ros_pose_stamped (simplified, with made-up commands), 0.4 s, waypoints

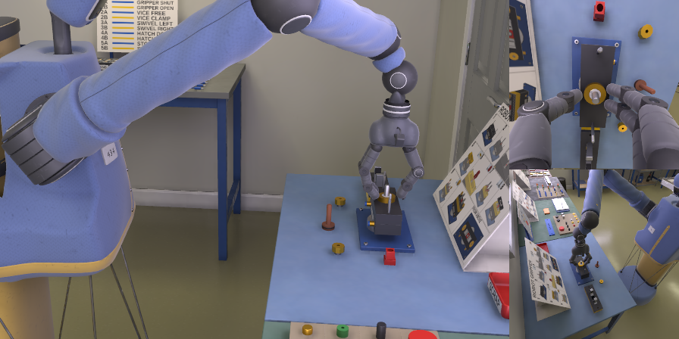R 797 -39 106, -3 -2 -100, -100 8 2, 40, tips 0 -32 177, 15 31 178, -15 29 178. Base. Camera 500 -1492 680, -1 94 -34, 100 1 1
pose: {position: {x: 0.7967, y: -0.0390, z: 0.1064}, orientation: {x: 0.678, y: -0.735, z: -0.003, w: 0.015}}
gripper: {position: 0.0396}
thumb: {thumb_x: 0.0000, thumb_y: -0.0321, thumb_z: 0.1765}
index: {index_x: 0.0152, index_y: 0.0306, index_z: 0.1781}
middle: {middle_x: -0.0152, middle_y: 0.0294, middle_z: 0.1776}
base: {forward: 0.0000, left: 0.0000, turn_left: 0.000}

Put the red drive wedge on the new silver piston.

pose: {position: {x: 0.7949, y: -0.0532, z: 0.1406}, orientation: {x: 0.662, y: -0.749, z: -0.002, w: 0.013}}
gripper: {position: 0.0301}
thumb: {thumb_x: 0.0000, thumb_y: -0.0267, thumb_z: 0.1765}
index: {index_x: 0.0152, index_y: 0.0261, index_z: 0.1781}
middle: {middle_x: -0.0152, middle_y: 0.0260, middle_z: 0.1776}
